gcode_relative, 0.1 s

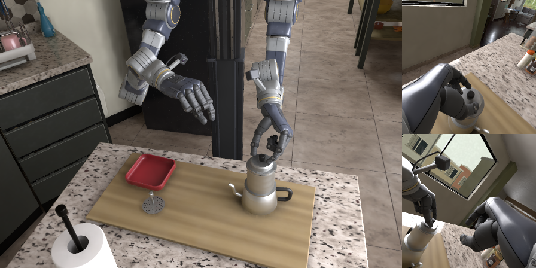R 605 5 290, 39 51 -77, 46 61 64, 11, tips 15 28 125, 15 64 126, 6 44 74, -10 40 66, -21 39 60. L 631 147 191, 57 -43 -70, -60 -80 0, 19, tips 15 -23 124, 15 -71 125, 6 -44 74, -10 -40 66, -21 -39 60. Base. Camera 1300 111 795, -77 -14 -62, -13 99 -6

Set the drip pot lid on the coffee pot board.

T2 G91 G1 X0.0 Y0.0 Z0.0 A0.0 B0.0 C0.0 S11.6
T2 M100 (thumb) 0.0 -1.0 0.0
T2 M100 (index) 0.0 1.0 0.0
